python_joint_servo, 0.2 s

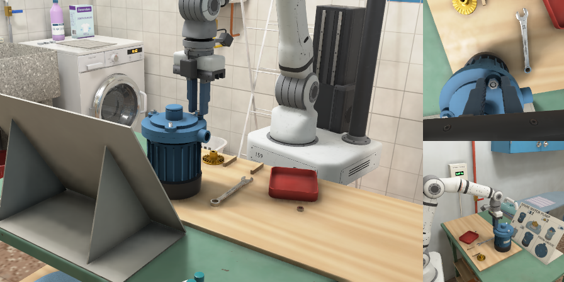R joints -8 15 97 0 68 1, 550 74 200, 0 0 -100, -12 99 1, 21. Torso joints 422. Base. Camera 1234 792 493, -67 -66 -35, -71 71 3
arm.servo_j([-0.147, 0.262, 1.699, 0.006, 1.185, 0.025])
arm.gripper.move(0.021)
torso.move(0.422)
base.move(0.000, 0.000, 0.000)

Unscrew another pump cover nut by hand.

arm.servo_j([-0.147, 0.260, 1.701, 0.007, 1.180, 0.565])
